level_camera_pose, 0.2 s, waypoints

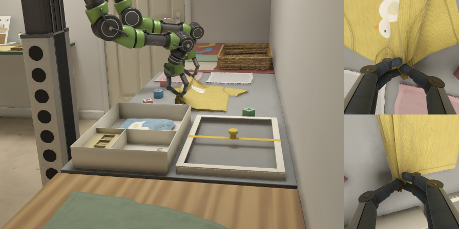R 21 489 1724, 21 98 -4, 96 -21 -18, 0, tips 0 -6 142, 12 8 145, -12 8 145. L 92 488 2089, 21 98 -4, -96 21 19, 0, tips 0 6 142, 12 -7 144, -12 -7 144. Base. Camera 560, -1 32 95, 100 3 0
R505622681521598496596479482000t500500500i500500500m500500500 L523622772521598496404521519000t500500500i500500500m500500500 B500500500

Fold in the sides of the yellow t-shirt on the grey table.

R506617681532595494593468482000t500516492i500485493m500485493 L524616772532595494407532518000t500485492i500514493m500513494
